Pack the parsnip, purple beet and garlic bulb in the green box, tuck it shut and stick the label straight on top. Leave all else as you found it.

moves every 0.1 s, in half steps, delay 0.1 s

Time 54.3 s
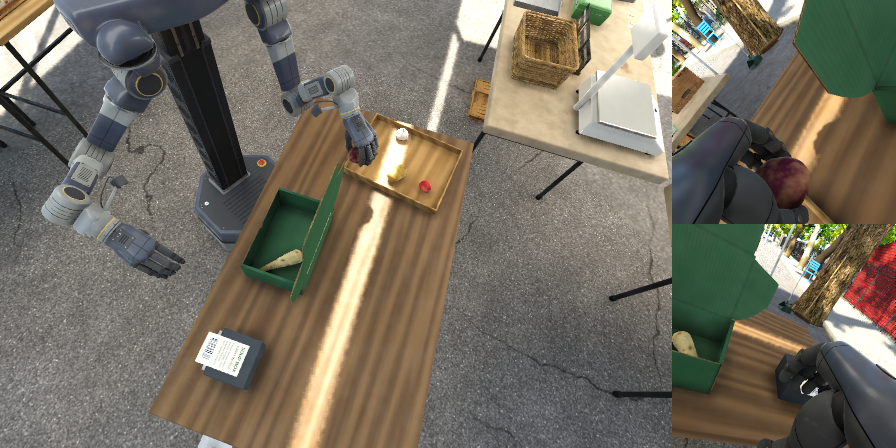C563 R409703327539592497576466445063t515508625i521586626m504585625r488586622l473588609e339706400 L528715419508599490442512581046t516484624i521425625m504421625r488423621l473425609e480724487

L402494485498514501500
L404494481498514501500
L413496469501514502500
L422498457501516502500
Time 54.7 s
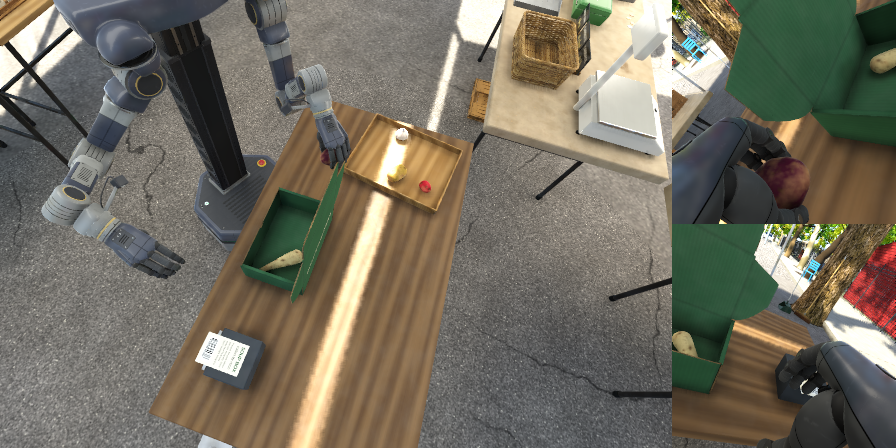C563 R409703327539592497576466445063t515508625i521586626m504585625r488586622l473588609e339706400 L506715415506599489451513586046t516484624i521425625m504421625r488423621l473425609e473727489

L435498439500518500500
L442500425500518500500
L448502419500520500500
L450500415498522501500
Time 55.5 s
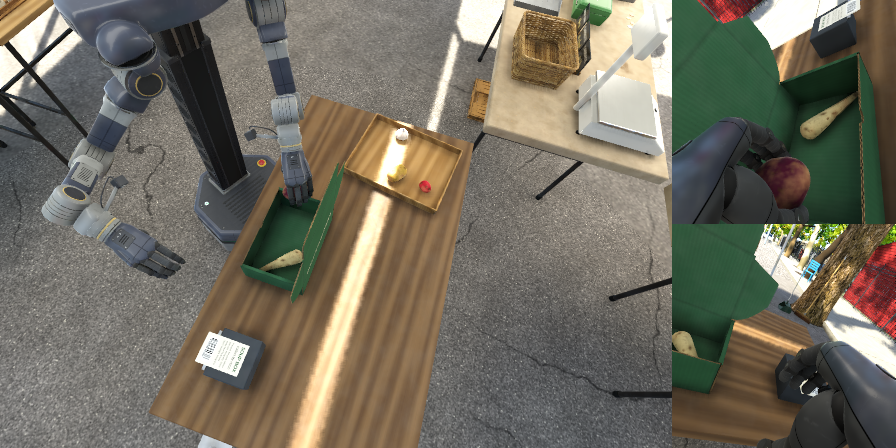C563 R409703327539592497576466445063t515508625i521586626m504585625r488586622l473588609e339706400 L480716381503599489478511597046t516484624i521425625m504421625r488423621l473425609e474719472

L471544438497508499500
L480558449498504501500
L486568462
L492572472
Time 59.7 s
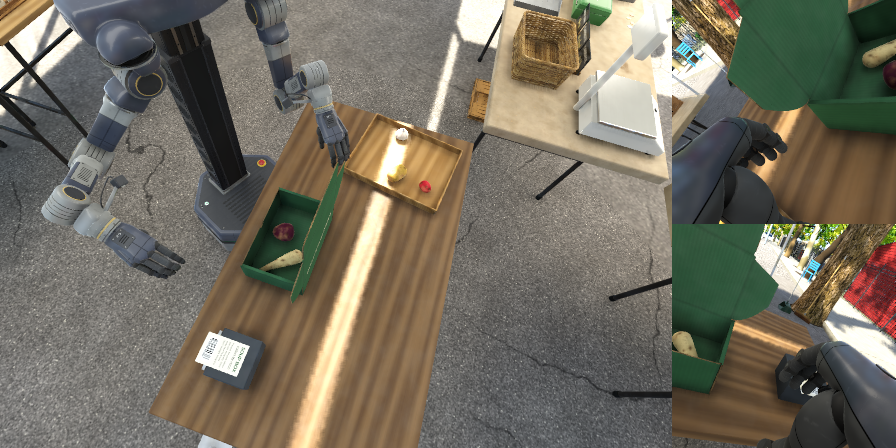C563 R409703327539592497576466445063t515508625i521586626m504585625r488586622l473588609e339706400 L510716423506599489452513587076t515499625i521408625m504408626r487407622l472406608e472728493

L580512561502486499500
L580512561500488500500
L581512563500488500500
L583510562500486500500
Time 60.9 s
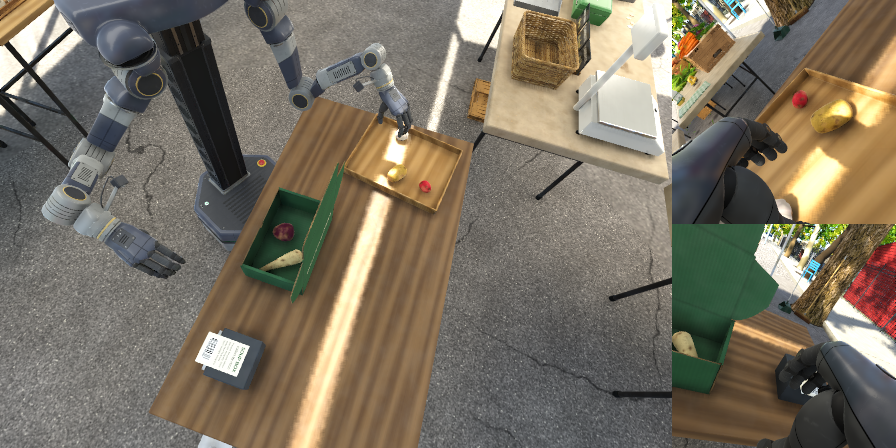C563 R409703327539592497576466445063t515508625i521586626m504585625r488586622l473588609e339706400 L565724462509599492428512568076t515499625i521408625m504408626r487407622l472406608e485725496

L559508546499490498500
L542504533501492497500
L525502522
L512500512500498500500
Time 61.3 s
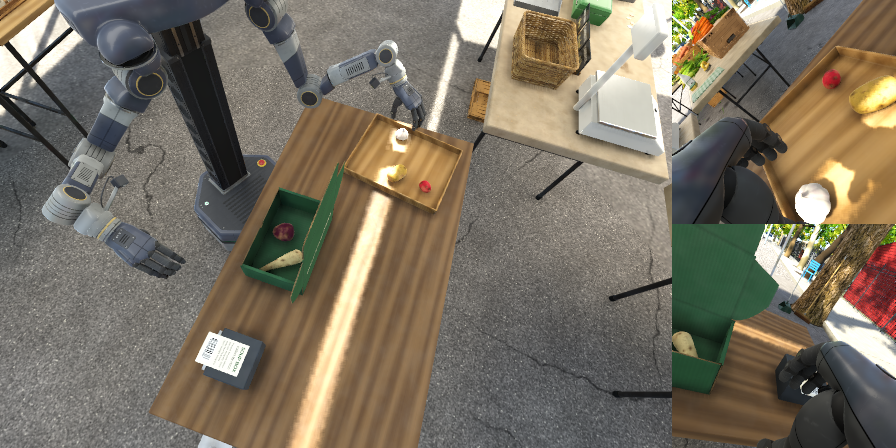C563 R409703327539592497576466445063t515508625i521586626m504585625r488586622l473588609e339706400 L577725470510599492424512563076t515499625i521408625m504408626r487407622l472406608e491722496

L502500503
hold
hold
hold
hold
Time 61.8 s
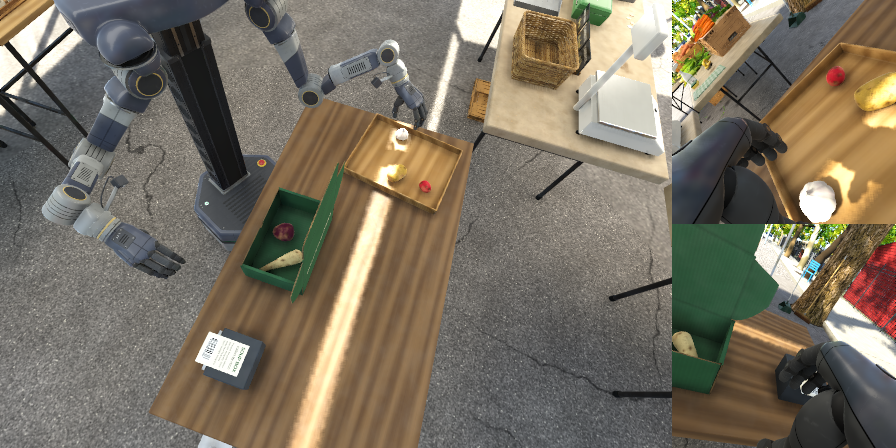C563 R409703327539592497576466445063t515508625i521586626m504585625r488586622l473588609e339706400 L578726471509599492423512563076t515499625i521408625m504408626r487407622l472406608e492721497

L498514501
L498532501
L499552503
L499562503t500497500i500503500m500503500r500503500l500502501
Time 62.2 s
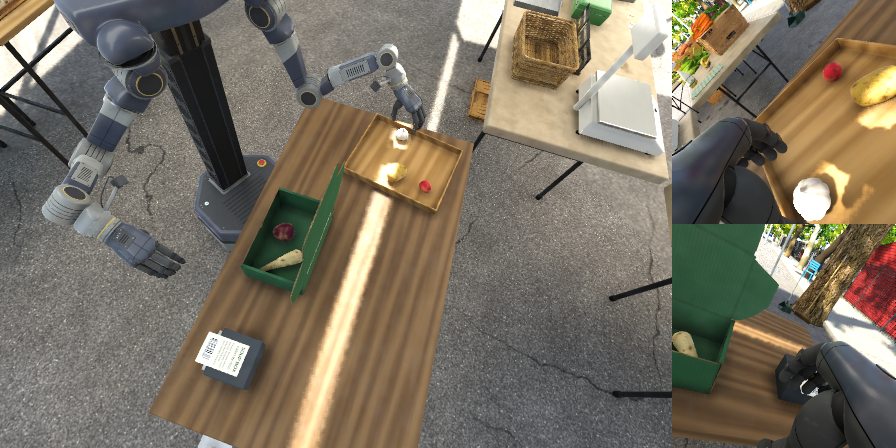C563 R409703327539592497576466445063t515508625i521586626m504585625r488586622l473588609e339706400 L578731471509599492423512563076t515499625i521408625m504408626r487407622l472406608e490722497

L497558502t500496500i500502500m500501500
L498548501t500498500i500503500m500502500
L499532503t500496500i500502500m500501500
L499520503t500501500i501500500m500500499
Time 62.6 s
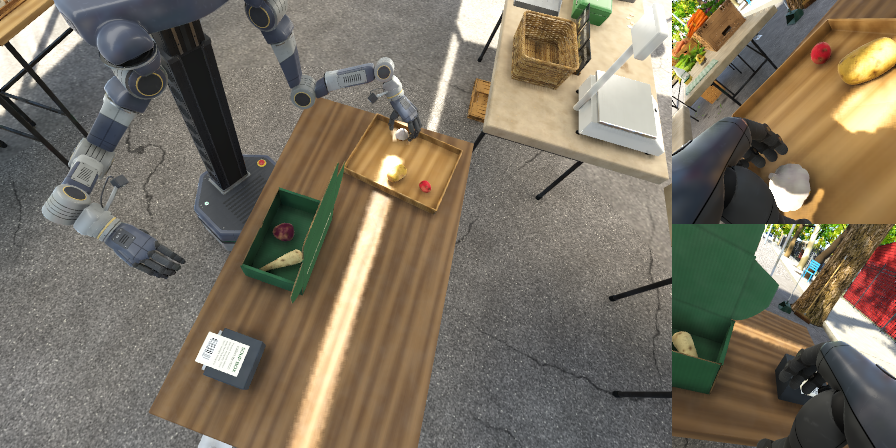C563 R409703327539592497576466445063t515508625i521586626m504585625r488586622l473588609e339706400 L578743471509599492423512563071t515496625i521410625m504410626r487410621l472408608e485725499

Lt500501500i501500500m500501500
Lt500501500i500499500
Lt500496500i499504500m500504500r500504500l501504501
Lt500489500i499512500m500512500r500512500l501512501
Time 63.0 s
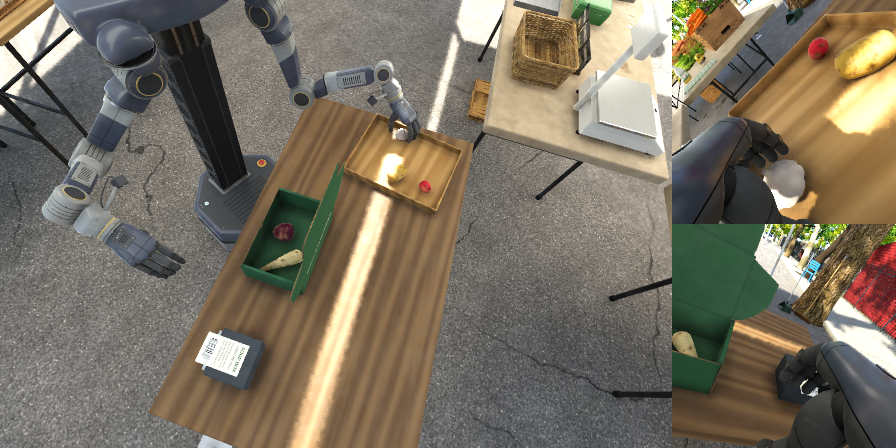C563 R409703327539592497576466445063t515508625i521586626m504585625r488586622l473588609e339706400 L578744471509599492423512563070t515496625i521411625m504411625r487410621l472408608e484726499

Lt500489500m500512500r500512500l500512500
Lt500490500i500512500m500512500r500512500l500510500
Lt500490500i500511500m500511500r500510500l500509500
Lt500499500i500505500m500501500r500505500l500505500
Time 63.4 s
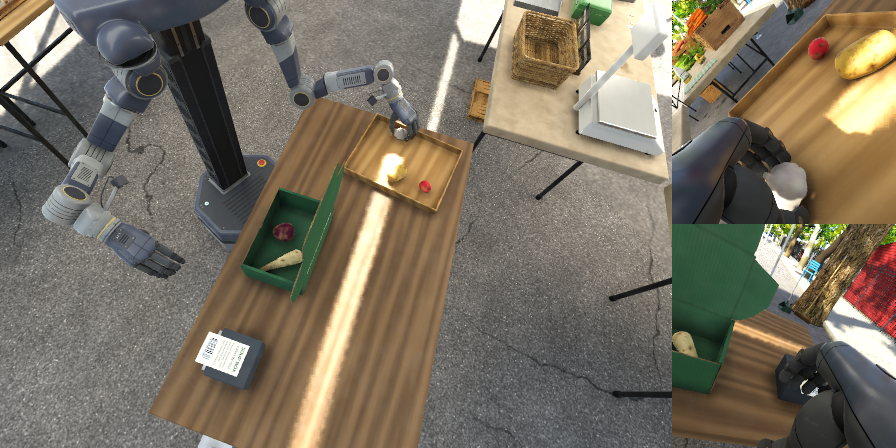C563 R409703327539592497576466445063t515508625i521586626m504585625r488586622l473588609e339706400 L578744471509599492423512563046t515485625i521424626m504424626r487424622l473423609e484726499

Lt500498499i500500499m500500499r500503500
Lt500491499i500502499m500501499
Lt501485498i500505499m500503499
Li500507499m500504499
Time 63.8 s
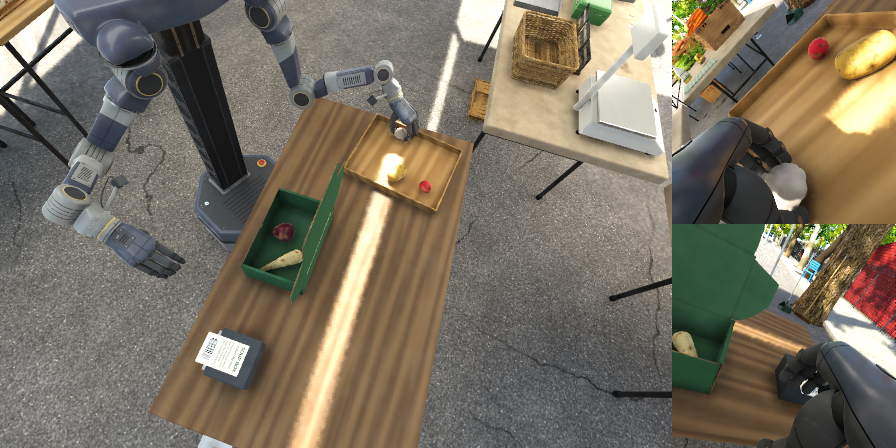C563 R409703327539592497576466445063t515508625i521586626m504585625r488586622l473588609e339706400 L578744471509599492423512563045t515484624i521425625m504424625r487429622l473427609e484726499

Lt501486498i500510499m500507499r500503500l500503500
Lm500508499
L498492501
L498482501
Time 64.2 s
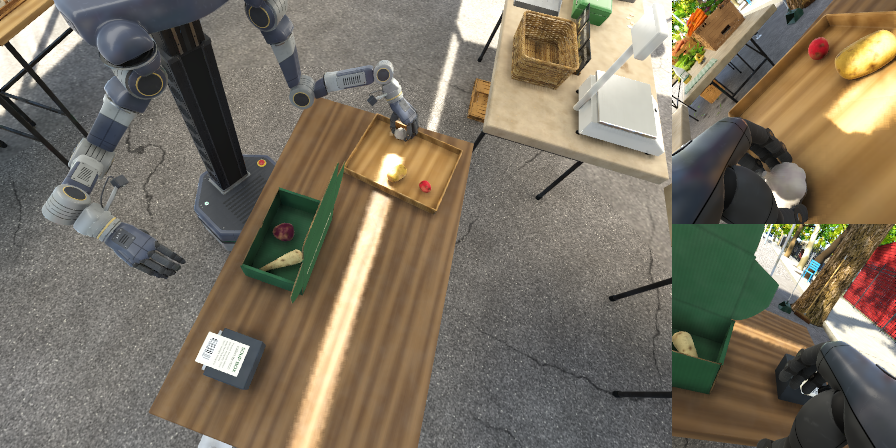C563 R409703327539592497576466445063t515508625i521586626m504585625r488586622l473588609e339706400 L578744471509599492423512563042t515482624i521425626m504424626r487431622l472429609e484726499

L501472502
L501454502
L498440501
L498446501
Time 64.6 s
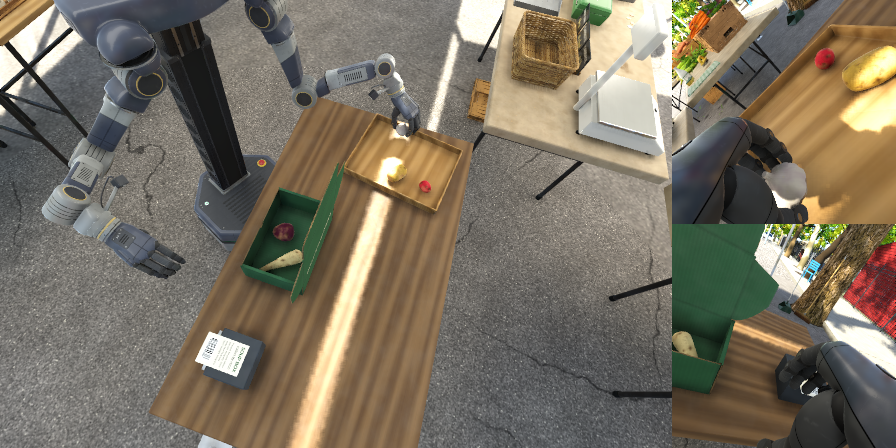C563 R409703327539592497576466445063t515508625i521586626m504585625r488586622l473588609e339706400 L578736471510599492423512563042t515483624i521425626m504424626r487432622l472430609e486725498

L499462503
L499480503
L499492503
hold
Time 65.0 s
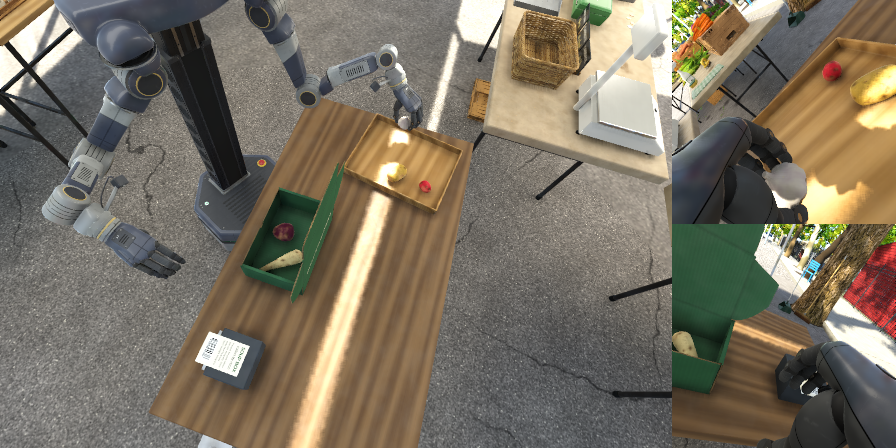C563 R409703327539592497576466445063t515508625i521586626m504585625r488586622l473588609e339706400 L578729471509599492423512563042t515483624i521425626m504424626r487432622l472430609e490723497

hold
L490496495
L477490486
L460482473500502500500
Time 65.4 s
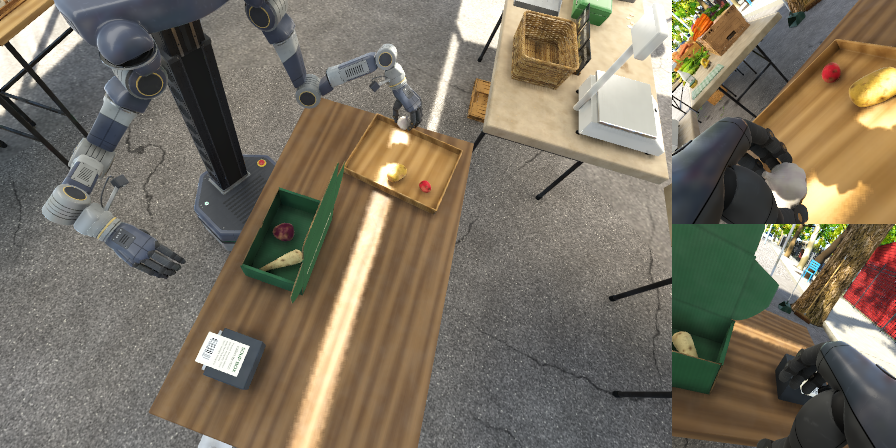C563 R409703327538592497576466445063t515508625i521586626m504585625r488586622l473588609e339706400 L576729470509599492423512563042t515483624i521425626m504424626r487432622l472430609e490723497

L445474461
L432468450500502500500
L422466445
L418466443500502500500
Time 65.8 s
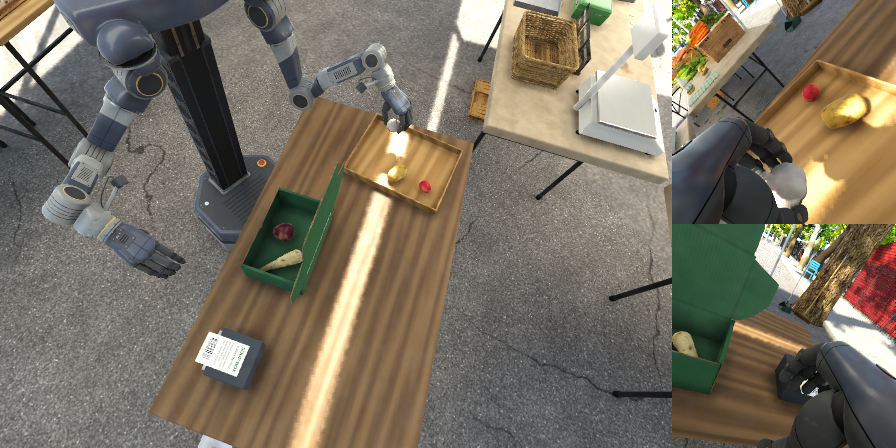C563 R409703327538592497576466445063t515508625i521586626m504585625r488586622l473588609e339706400 L563723461510599492424512564042t515483624i521426626m504424626r487432622l472430609e485725496

L417470441500504500500
L417478441
L417484441
L414490440499504503500
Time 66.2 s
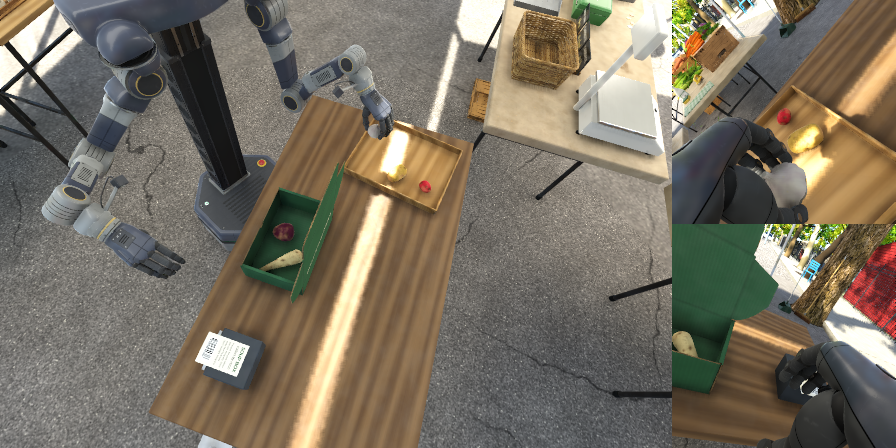C563 R409703327539592497576466445063t515508625i521586626m504585625r488586622l473588609e339706400 L545717447510599492425513565042t515483624i521426626m504424626r487432622l472430609e478727495

L413492438
L415494437500504500500
L416494439
L414494440
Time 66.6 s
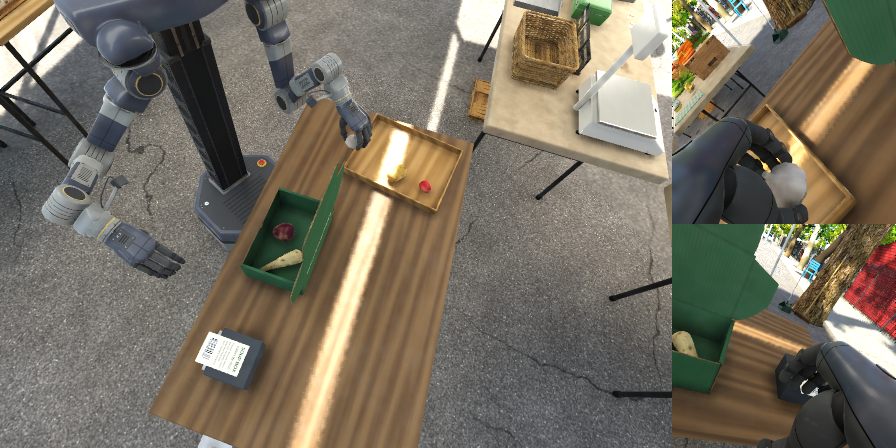C563 R409703327539592497576466445063t515508625i521586626m504585625r488586622l473588609e339706400 L525716433509599492427512567042t515483624i521426626m504424626r487432622l472430609e473728494

L414494440498502501500
L418494435498504501500
L425494431500504500500
L435494425501504502500
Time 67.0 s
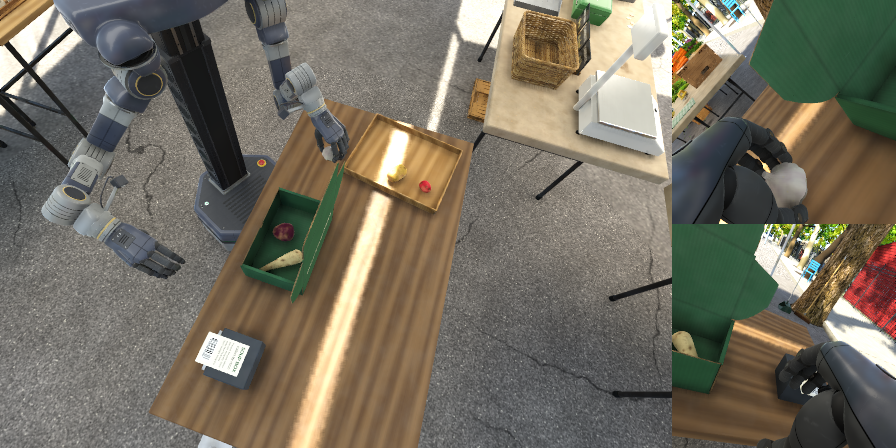C563 R409703327539592497576466445063t515508625i521586626m504585625r488586622l473588609e339706400 L506715419509599492428512568042t515483624i521426626m504424626r487432622l472430609e471727490

L447494418498504501500
L458494409498504501500
L466492403500506500500t500486498i499509498m501507498
L470492401500506500500
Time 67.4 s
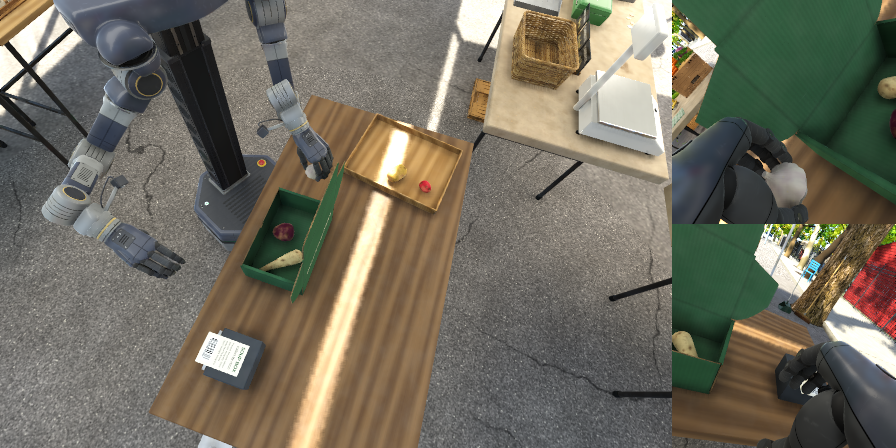C563 R409703327539592497576466445063t515508625i521586626m504585625r488586622l473588609e339706400 L495714400509599492430512570042t515483624i521426626m504424626r487432622l472430609e472723478

L471494403498504501500
L477506413497504499500
L483522431497504499500
L492544453
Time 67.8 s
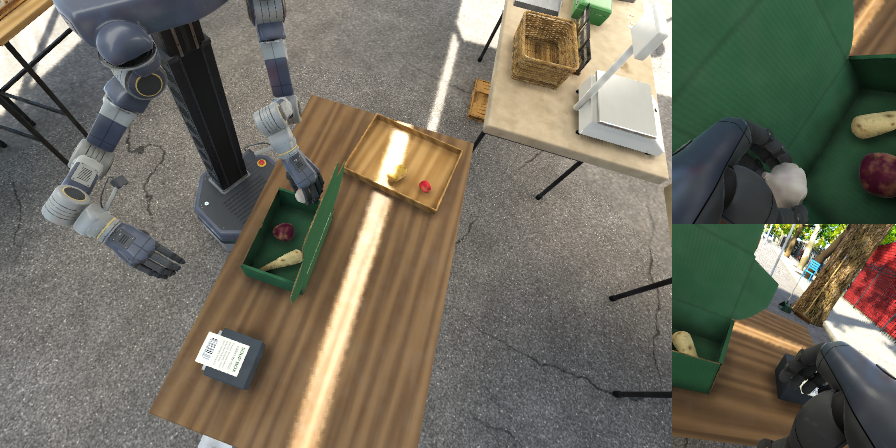C563 R409704327539592497576466445063t515508625i521586626m504585625r488586622l473588609e339706400 L489714379509599492432512572042t515483625i521426625m504425626r487432622l472430609e472715465

L498564471498502501500
L504580488
L506584499
L507578503
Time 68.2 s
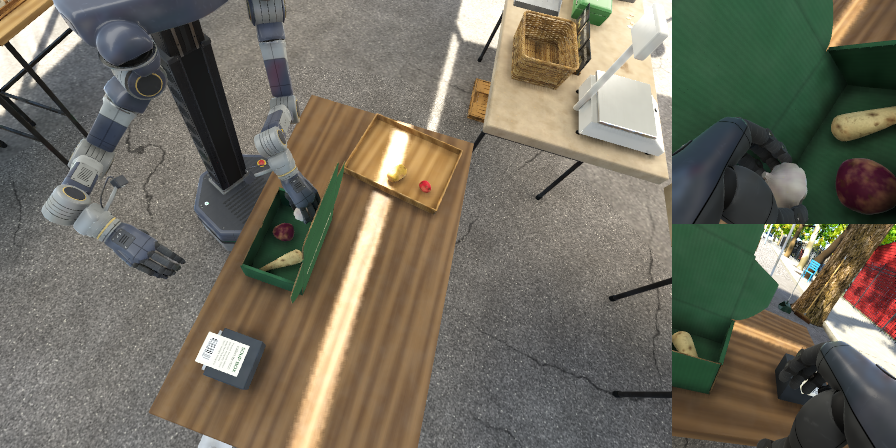C563 R409703327539592497576466445063t515508625i521586626m504585625r488586622l473588609e339706400 L489729373508599492433512573042t515483625i521426625m504425626r487432622l472430609e471716466

L504564502
L501548502
L499534503
L499520503
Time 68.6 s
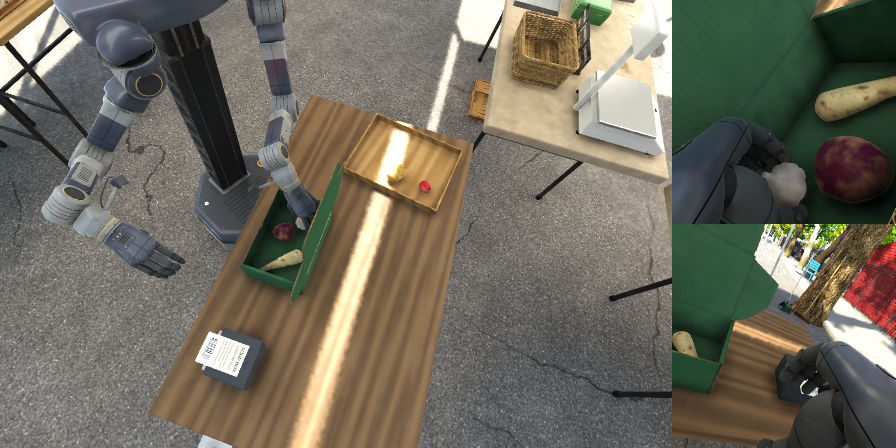C563 R409703327539592497576466445063t515508625i521586626m504585625r488586622l473588609e339706400 L489743373508599491433512573042t515483625i521426625m504425626r487432622l472430609e470720471

L499510503t500490498i499507499m500505498
Lt500496500i500502500m500502500
Lt500501500i500499500m500499500r500499500l500499500
Lt500502500i500498500m500498500r500497500l500497500
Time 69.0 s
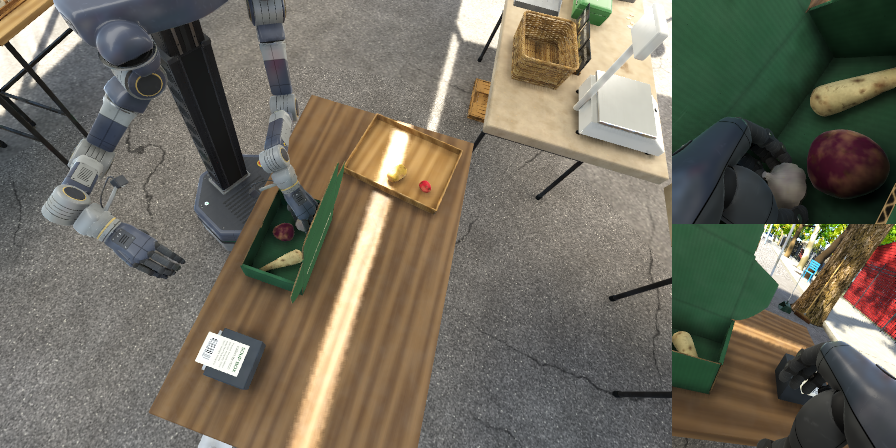C563 R409703327539592497576466445063t515508625i521586626m504585625r488586622l473588609e339706400 L489745373508599491433512573044t515484625i521425626m504424626r487432622l472430609e470721472

Lt500503500i500497500m500497500r500496500l500496500
Lt500504500i500496500m500496500r500495500l500495500
Lt500504500i500495500m500495500r500489500l500489500
Lt500502500r500490500
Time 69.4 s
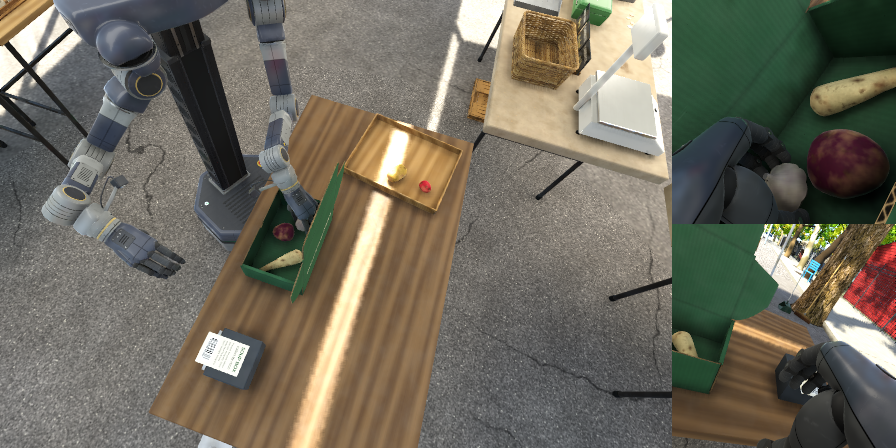C563 R409703327539592497576466445063t515508625i521586626m504585625r488586622l473588609e339706400 L489745373508599491433512573052t515488625i521421626m504420626r487427622l472425609e470721472

Lm500499500
hold
Lt500499500
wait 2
L499486503
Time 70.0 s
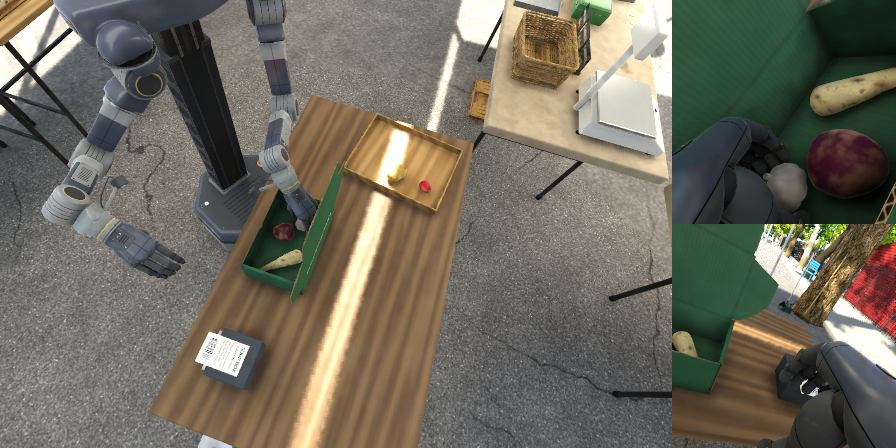C563 R409703327539592497576466445063t515508625i521586626m504585625r488586622l473588609e339706400 L489745373508599491433512573055t515488625i521419626m504418626r487418622l472416609e470721472

L499470503
L499450503
L498438504499498498500m500501500r500502500l500502500
L490432504493496493500t500495500i500503500m500502500
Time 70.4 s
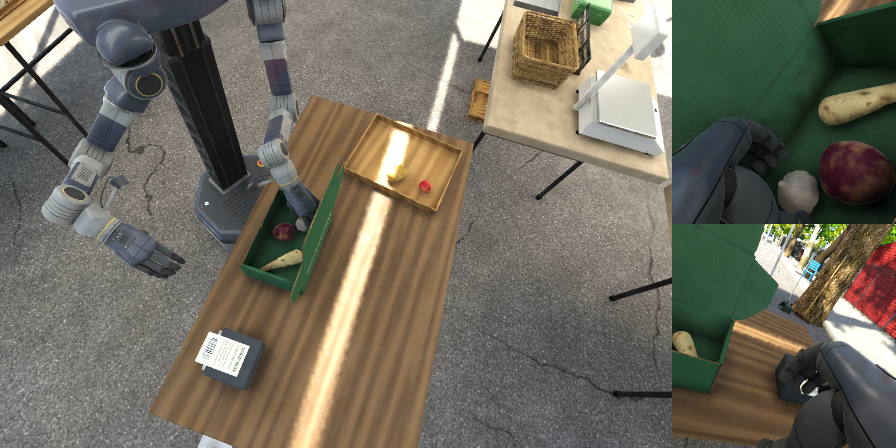C563 R409703327539592497576466445063t515508625i521586626m504585625r488586622l473588609e339706400 L489737373508599491433512573054t515488625i521419626m504418626r487418622l472416609e470719471

L484428505490492487500t500497500m500504500r500503500l500503500
L479426508486488485500t500497500i500502500m500502500r500503500
L475428508482486483500t500492499i500505499m500504499r500502500
L478442506486488485500t500497500i500502500m500502500
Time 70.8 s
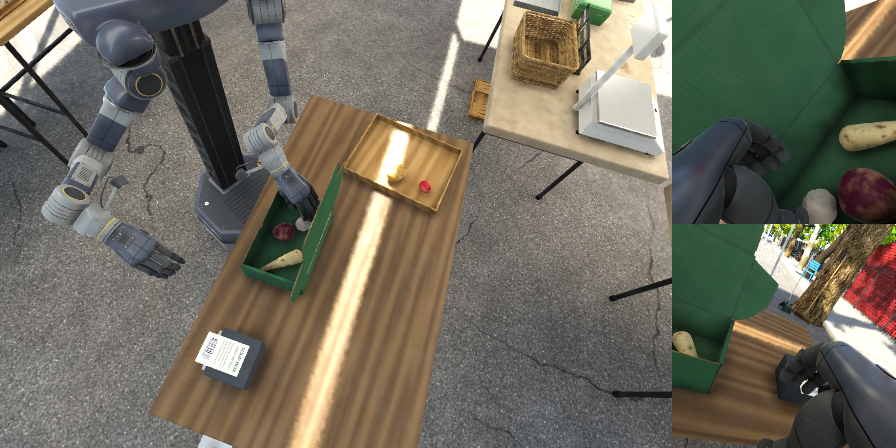C563 R409703327539592497576466445063t515508625i521586626m504585625r488586622l473588609e339706400 L486721373519597483430525566048t515485625i521421626m504421626r487421622l472419609e469718468

L484458505491492489500t500501500m500500499
L493478504i500499500m500499500
L497492502499500498500i500499500
hold
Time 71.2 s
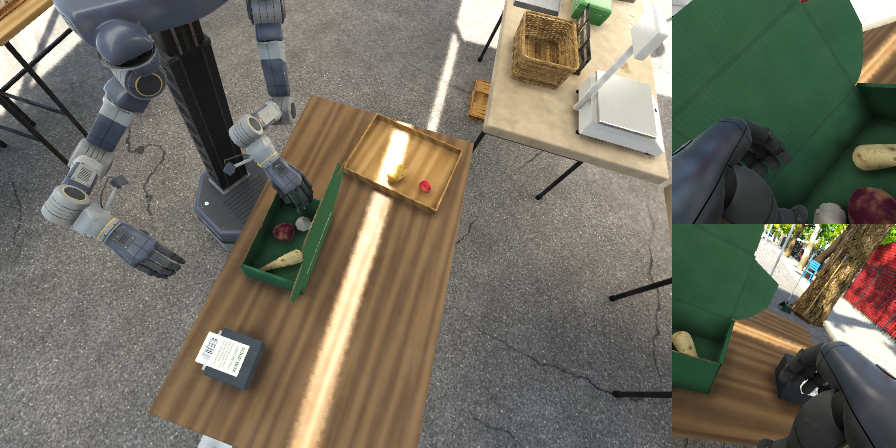C563 R409703327539592497576466445063t515508625i521586626m504585625r488586622l473588609e339706400 L483714374526594478428534561046t515484624i521423625m504422625r487422622l472419609e467717466

hold
hold
B499496502
B498490505
B497483508
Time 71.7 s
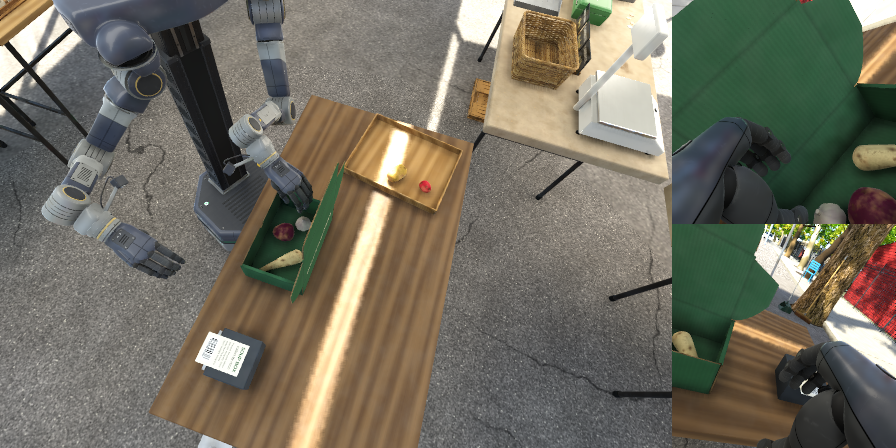C563 R409703327538592497577466445063t515508625i521586626m504585625r488586622l473588609e339706400 L483714374526594478428534561047t515484624i521422625m504422625r487422622l472419609e467717466

B495475511
B493468514
B492463517
B492457519
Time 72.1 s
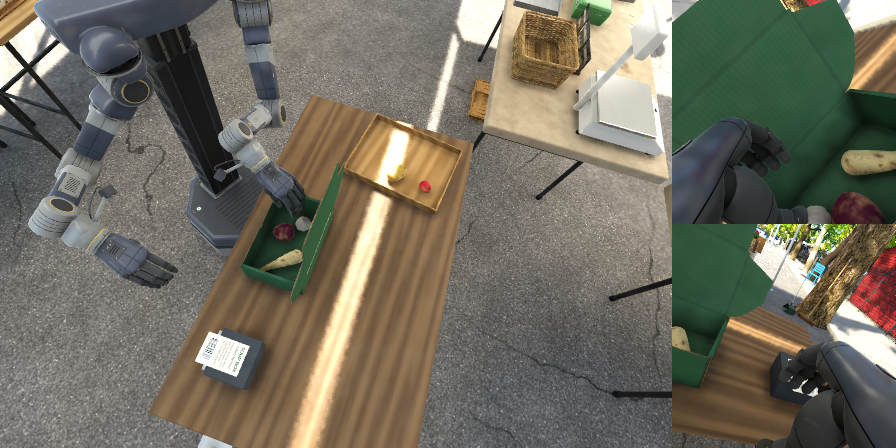C563 R405703320539592499579466448063t515508625i521586626m504585625r488586622l473588609e333706391 L477714369527594479426534558047t515484624i521422625m504422625r487422622l472419609e459717462

B491452522
L501500502 B490448524
B490445526
B490441527
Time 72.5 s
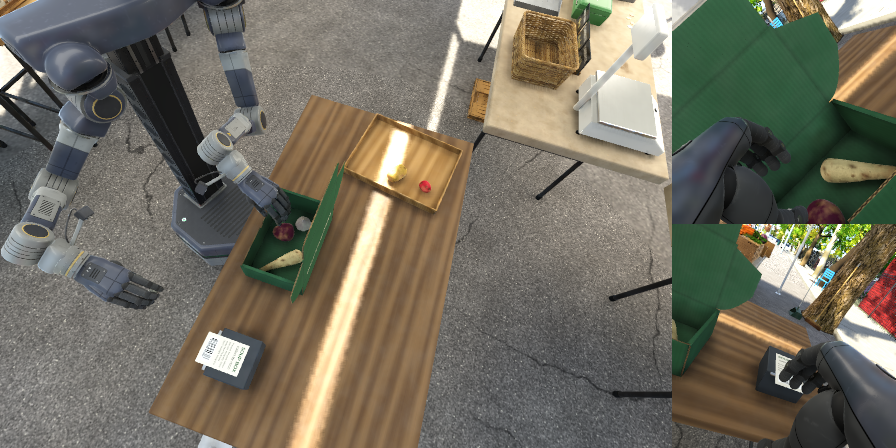C563 R398703307539592502582466454063t515508625i521586626m504585625r488586622l473588609e322706374 L467714361528594481422534553047t515484624i521422625m504422625r487422622l472419609e443717453

B489439528
B488438528
B488437529
B489438529
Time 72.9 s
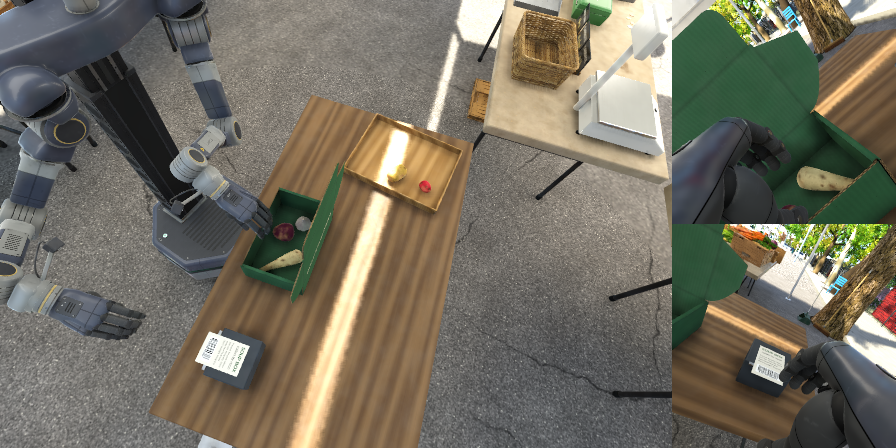C563 R392704290538592505586466461063t515508625i521586626m504585625r488586622l473588609e310706351 L455714350530594484418534546047t515484624i521422625m504422625r487422622l472419609e424717440

B489439528
B489441526
B489444525
B490448524
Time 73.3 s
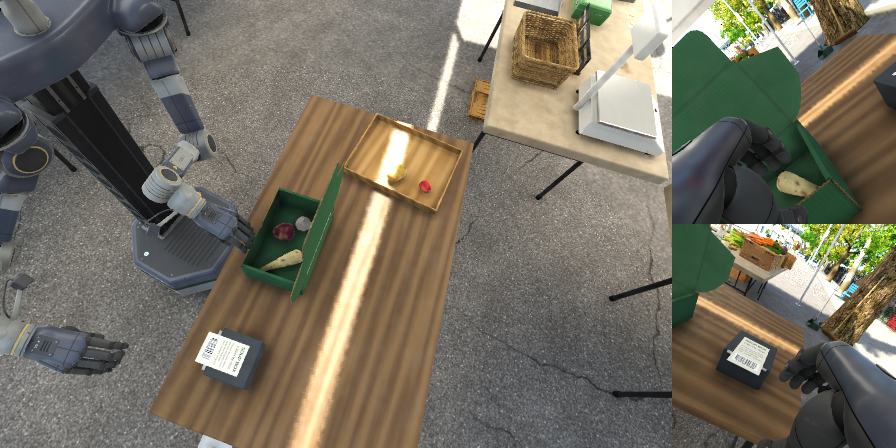C563 R387704273538592508589466469063t515508625i521586626m504585625r488586622l473588609e300706326 L445714338531594486414534539047t515484624i521422625m504422625r487422622l472419609e406717425

B491452523
R500498504 B492457520
B493463517
B494469514
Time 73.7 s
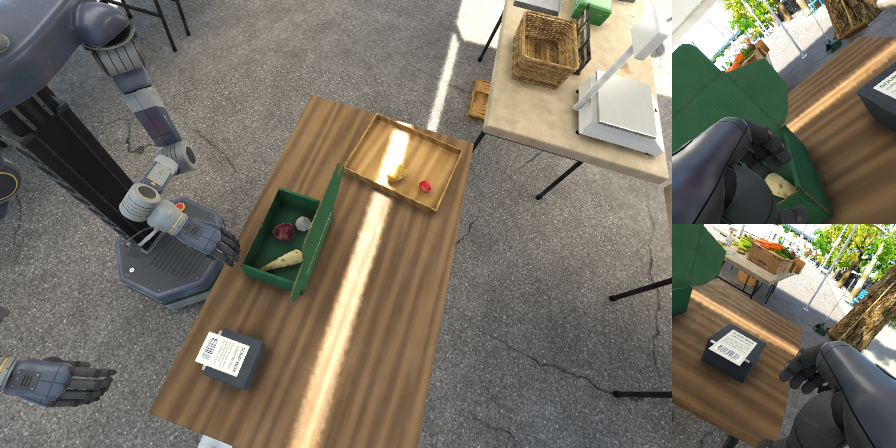C563 R384704260537592511591466475063t515508625i521586626m504585625r488586622l473588609e294706306 L437714329532594489412534533047t515484624i521422625m504422625r487422622l472419609e392717412

B495476511
B496483508
B498489505
hold
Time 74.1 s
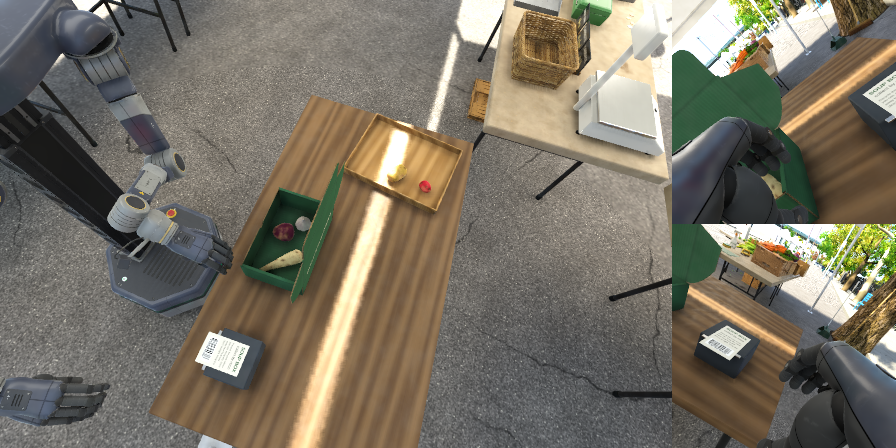C563 R383704254537592512591466477063t515508625i521586626m504585625r488586622l473588609e291706296 L434714324532594490411534530047t515484624i521422625m504422625r487422622l472419609e385717405

hold
hold
hold
hold
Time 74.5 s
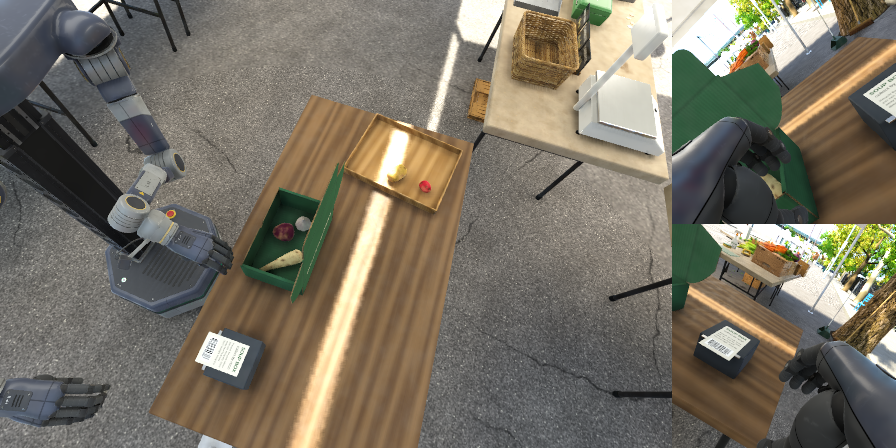C563 R383703254537592512592466478063t515508625i521586626m504585625r488586622l473588609e291706295 L434714324532594489411534530047t515484624i521422625m504422625r487422622l472419609e385717404

hold
hold
hold
L499498503499500498500l500501500
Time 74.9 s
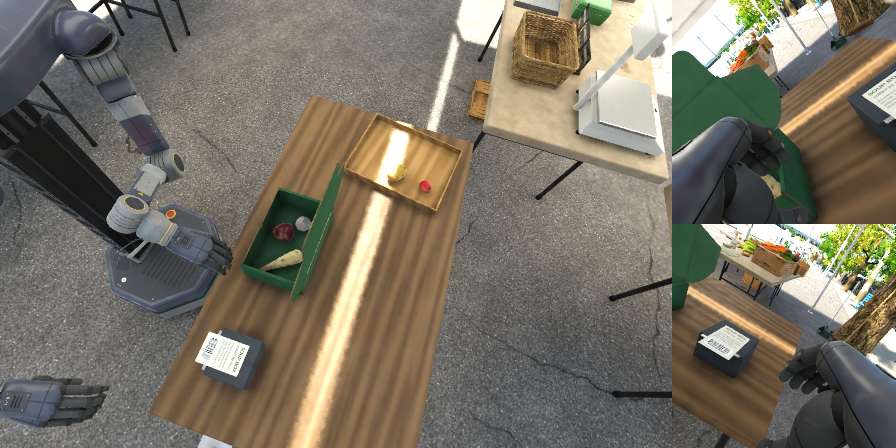C563 R383704253537592512591466478063t515508625i521586626m504585625r488586622l473588609e291706295 L434714324532594490411534530047t515484624i521422625m504422625r487422622l472419609e385717404

L500496504490504487500
L501494509481508477500t500498500i500501500r500501500
L503492512479508473500t500499500m500501500
L505490511476508472500r500501500l500501500
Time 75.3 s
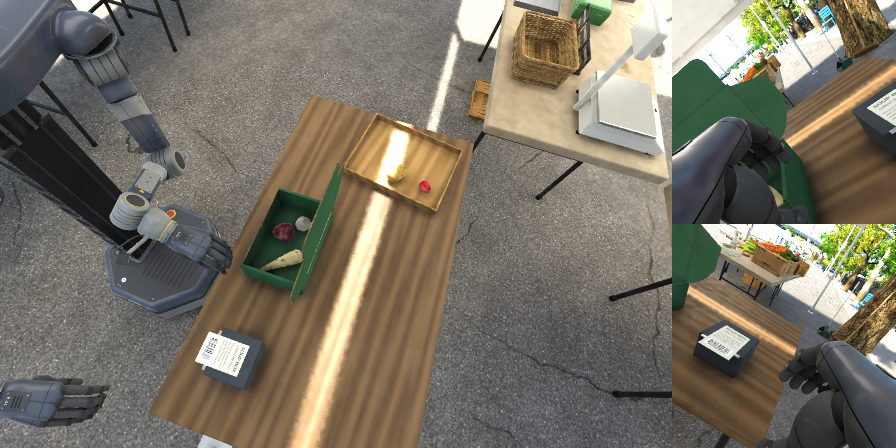C563 R383704253537592512591466478063t515508625i521586626m504585625r488586622l473588609e291706295 L435713324542588480417547530046t515483624i521423625m504422625r487422622l472420609e383720409

L509486511476510472500t500495500i500503500m500502500r500501500
L516480514477512474500t500499500i500501500m500501500r500502500l500501500
L522470517477514474500t500495500i500503500m500501500l500501500
L529464520478514476500t500499500i500501500r500502500l500502500
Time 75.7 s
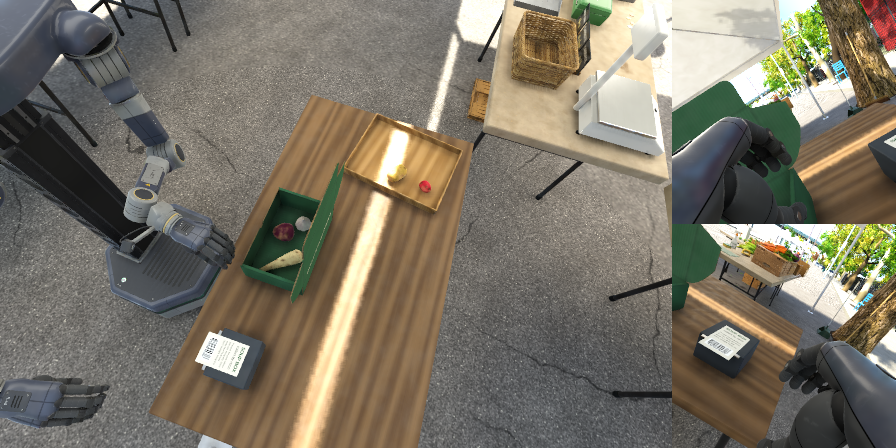C563 R383704253537592512591466478063t515508625i521586626m504585625r488586622l473588609e291706295 L438709326556573461430567526041t515481624i521425625m504424625r487424622l472421609e379726420

L542450526477518479500t500501500m500502500
L554436530480520482500t499500500m500500501r500502500l500502500
L558428533484520486500i500501500m500502500
L560424533489520493500t500499500m500501500r500502500l500502500
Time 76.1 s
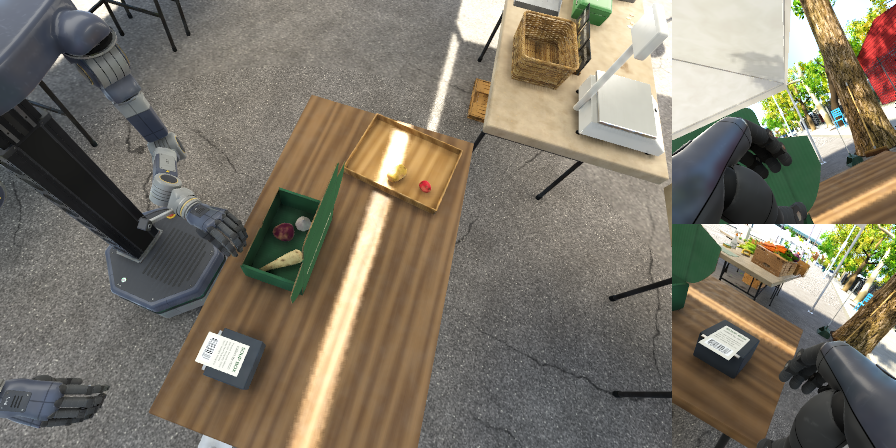C563 R383703253537592512591466478063t515508625i521586626m504585625r488586622l473588609e291706295 L449696330559557443444580523040t515480625i521426625m504425626r487426622l472423609e377728428

L562422532494520499500t501495499i500503499m500502499
L561422531500518504500t500498500i500502500m500503500r500502500l500502500
L560422529505516509500t500496500i500502500m500501500e608450516
L560422529508514514500t500499500m500503500r500502500l500502500
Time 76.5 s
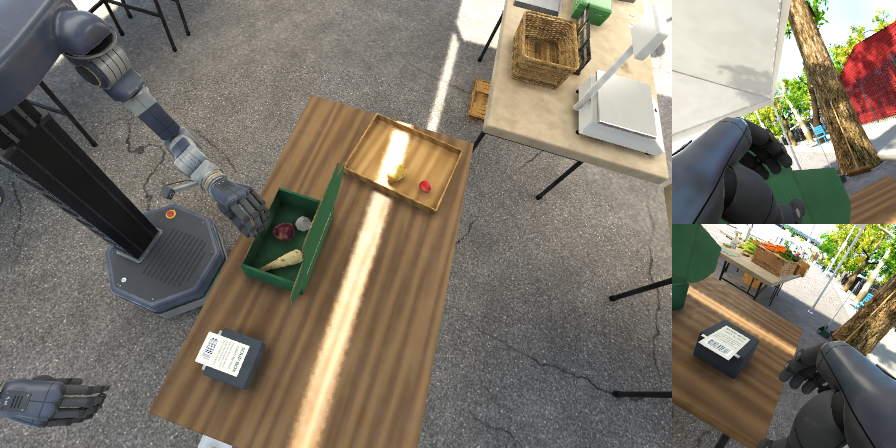C563 R383704253537592512591466478063t515508625i521586626m504585625r488586622l473588609e291706295 L462679336550556434448580528034t515477624i521428625m504428625r488428622l472425609e391724430

L560424529513510518500t500496500i500501500m500501500
L558422525516506518500t500501500i500501500m500502500
L561424526519500519500t500497500i500502500
L563432530521496520500t500502500i500501500
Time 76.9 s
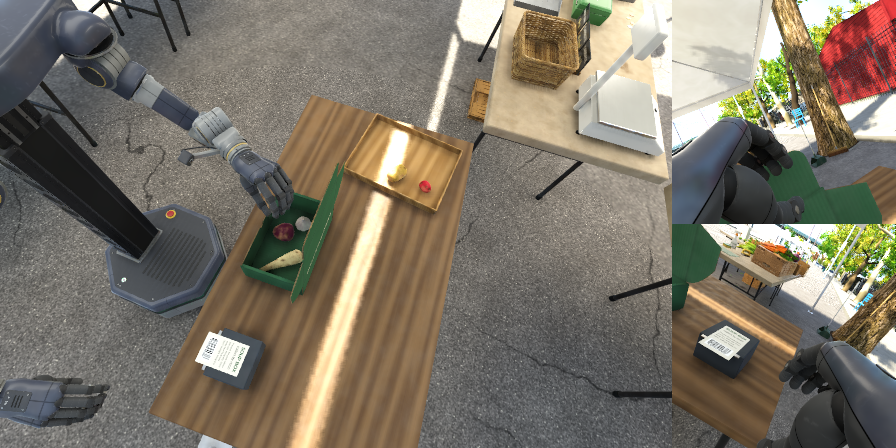C563 R383703253537592512591466478063t515508625i521586626m504585625r488586622l473588609e291706295 L476663342538569438440569540030t515475624i521430625m504429625r488429622l472427609e414707432

L568444531523490519500
L571458531525484518500
L566474527523478514500
L557488524522474510500
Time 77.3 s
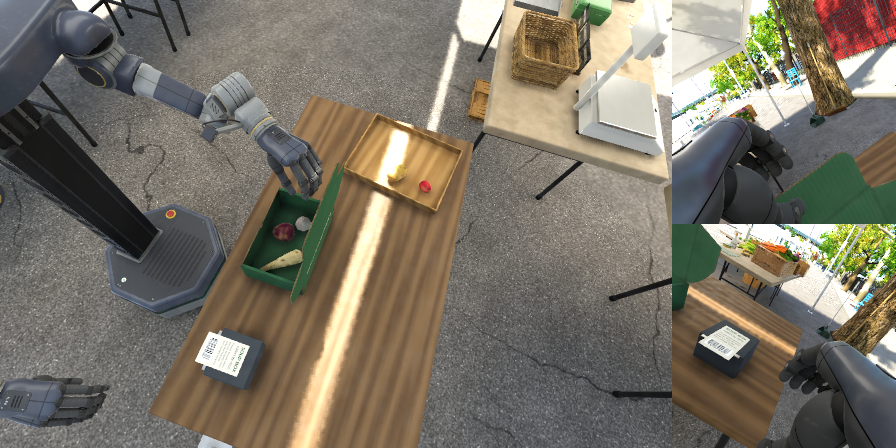C563 R383704253537592512591466478063t515508625i521586626m504585625r488586622l473588609e291706295 L491653349532584456428552546031t515476624i521431625m504430625r488429622l472427609e428685429

L542496519523472507500
L530496514521470504500
L521496508519470500500
L515496505516472499500
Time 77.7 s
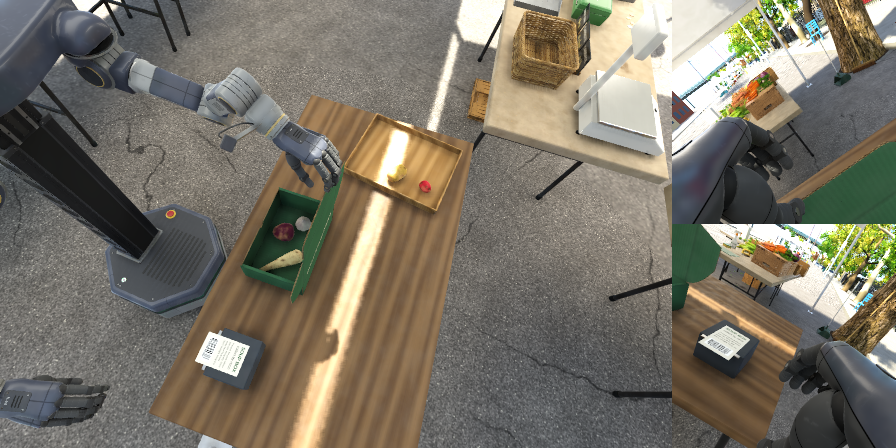C563 R383704253537592512591466478063t515508625i521586626m504585625r488586622l473588609e291706295 L501653352535591478416541536031t515477624i521431625m504430625r488429622l472427609e432671424

L507498503509482499500
hold
hold
L498498504500500500500
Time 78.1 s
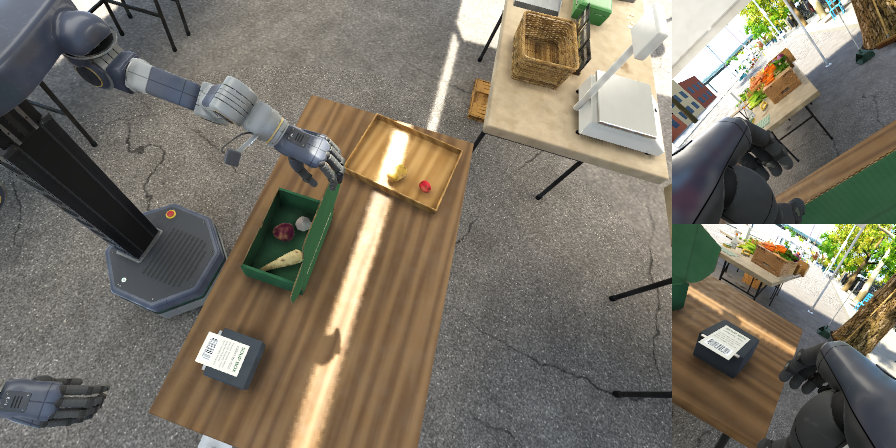C563 R383704253537592512591466478063t515508625i521586626m504585625r488586622l473588609e291706295 L502652353537592487413539529031t515477624i521431625m504430625r488429622l472427609e431667420

L498498504
hold
B500504500
B500509501
